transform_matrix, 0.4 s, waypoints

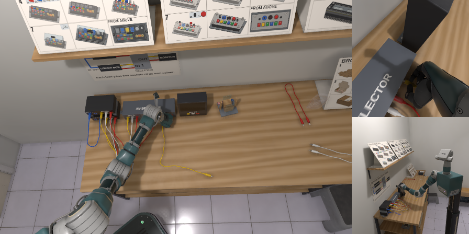R 405 -616 24, 42 22 -88, -52 -73 -43, 1, tips 17 35 106, 19 56 108, 6 45 62, -10 43 56, -22 42 51. Base. Camera -161 -434 1276, 38 -18 -91, -61 -79 -10
matrix: 0.743 -0.524 0.417 0.405 -0.642 -0.734 0.221 -0.616 0.190 -0.432 -0.881 0.024; gripper: 0.001; thumb: 0.017 0.035 0.106; index: 0.019 0.056 0.108; middle: 0.006 0.045 0.062; ring: -0.010 0.043 0.056; little: -0.022 0.042 0.051
base: 0.000 0.000 0.000

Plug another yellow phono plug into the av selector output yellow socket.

matrix: 0.743 -0.522 0.418 0.417 -0.641 -0.735 0.222 -0.619 0.191 -0.433 -0.881 0.025; gripper: 0.000; thumb: 0.021 0.057 0.092; index: 0.023 0.036 0.092; middle: 0.006 0.045 0.063; ring: -0.010 0.043 0.057
